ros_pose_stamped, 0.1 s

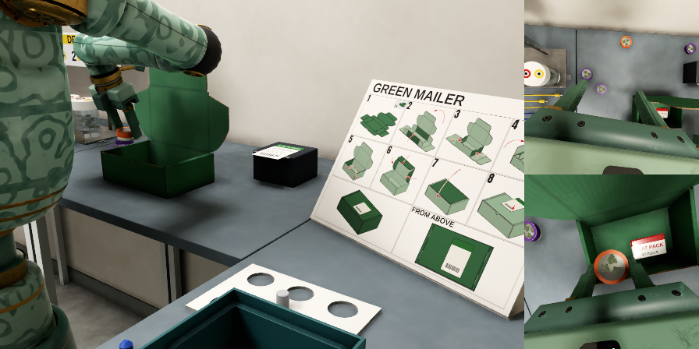R 394 61 125, 33 -1 -94, -5 -100 -1, 55. L 551 263 322, 42 -9 -90, -21 -98 0, 86. Base. Camera -390 -905 392, 77 56 -30, 59 -81 -1
right_pose: {position: {x: 0.3939, y: 0.0611, z: 0.1254}, orientation: {x: -0.985, y: 0.024, z: -0.169, w: 0.001}}
right_gripper: {position: 0.0546}
left_pose: {position: {x: 0.5506, y: 0.2628, z: 0.3217}, orientation: {x: 0.970, y: -0.102, z: 0.221, w: 0.023}}
left_gripper: {position: 0.0857}
base: {forward: 0.0000, left: 0.0000, turn_left: 0.000}

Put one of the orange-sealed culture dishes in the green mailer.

right_pose: {position: {x: 0.3997, y: 0.0590, z: 0.0970}, orientation: {x: -0.985, y: 0.024, z: -0.169, w: 0.001}}
right_gripper: {position: 0.0525}
left_pose: {position: {x: 0.5504, y: 0.2626, z: 0.3214}, orientation: {x: 0.970, y: -0.103, z: 0.221, w: 0.023}}
